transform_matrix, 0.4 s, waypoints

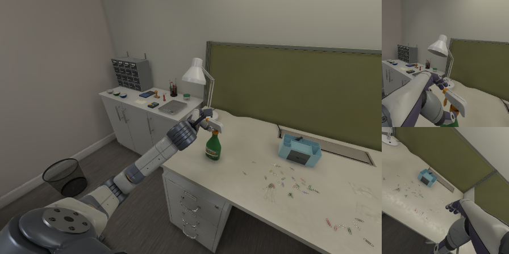R 450 -350 1086, 0 0 -100, 100 0 0, 96, tips 15 -12 123, 21 106 124, 4 106 125, -13 107 122, -28 104 102. L 618 257 995, 74 -32 -59, -58 -74 -32, 62, tips 15 -8 124, 24 -85 125, 7 -86 125, -10 -40 66, -22 -39 60. Base. Head 31 35. Camera 125 46 1338, 70 43 -57, 52 -85 0
right matrix: 0.000 1.000 0.000 0.450 1.000 0.000 0.000 -0.350 0.000 0.000 -1.000 1.086; gripper: 0.096; thumb: 0.015 -0.012 0.123; index: 0.021 0.106 0.124; middle: 0.004 0.106 0.125; ring: -0.013 0.107 0.122; little: -0.028 0.104 0.102
left matrix: 0.334 -0.584 0.740 0.618 -0.583 -0.745 -0.324 0.257 0.740 -0.324 -0.589 0.995; gripper: 0.062; thumb: 0.015 -0.008 0.124; index: 0.024 -0.085 0.125; middle: 0.007 -0.086 0.125; ring: -0.010 -0.040 0.066; little: -0.022 -0.039 0.060
base: 0.000 0.000 0.000
head: 0.548 0.607

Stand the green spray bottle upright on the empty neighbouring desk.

left matrix: 0.291 -0.775 0.560 0.633 -0.772 -0.537 -0.342 0.250 0.566 -0.333 -0.755 1.017; gripper: 0.063; thumb: 0.015 -0.007 0.124; index: 0.024 -0.086 0.125; little: -0.021 -0.039 0.060
